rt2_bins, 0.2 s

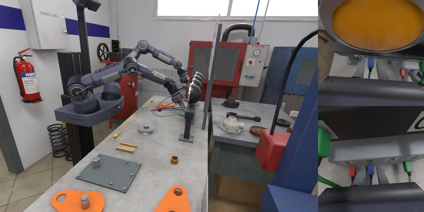R 666 155 52, 58 0 -82, 1 -100 0, 29. L 684 356 160, 57 0 -82, 1 -100 0, 29. Base. Camera 781 -969 490, -25 90 -36, 96 28 4

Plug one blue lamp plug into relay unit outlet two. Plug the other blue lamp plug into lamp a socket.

0 121 128 135 129 128 127 188 122 128 134 128 128 128 189 128 128 128
